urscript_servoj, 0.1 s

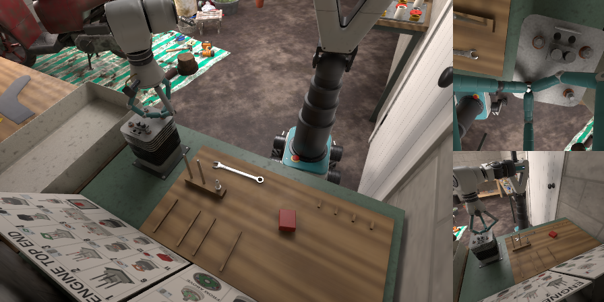R joints 65 81 -56 118 89 -97 154, 470 -457 151, 0 0 -100, -48 -88 0, 7, tips 0 -9 165, 9 6 167, -9 5 166. Torso joints 317. Base. Camera 905 -74 662, -57 -25 -78, -32 94 -7
servoj([1.1350, 1.4125, -0.9747, 2.0635, 1.5460, -1.6958, 2.6954])
rq_move(245)
set_thumb([0.000, -0.009, 0.165])
set_index([0.009, 0.006, 0.167])
set_middle([-0.009, 0.005, 0.166])
set_torso([0.317])
set_base([0.000, 0.000, 0.0000])

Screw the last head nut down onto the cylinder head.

servoj([1.1293, 1.4103, -0.9713, 2.0630, 1.5457, -1.6948, 2.3826])
rq_move(240)
set_thumb([0.000, -0.011, 0.164])
set_index([0.011, 0.007, 0.167])
set_middle([-0.011, 0.006, 0.166])
